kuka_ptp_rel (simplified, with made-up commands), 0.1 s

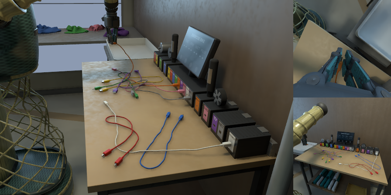R joints 117 -1 64 101 -64 -62 -26, 582 247 133, -1 0 -100, 91 41 -1, 12. Torso joints 659. Base. Camera 565 -1401 523, 13 89 -43, 99 -13 2

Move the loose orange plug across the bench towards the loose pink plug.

PTP_REL {A1 -1.24, A2 -1.04, A3 0.71, A4 0.46, A5 -1.65, A6 -0.24, A7 -5.85}
GRIP(0.0)
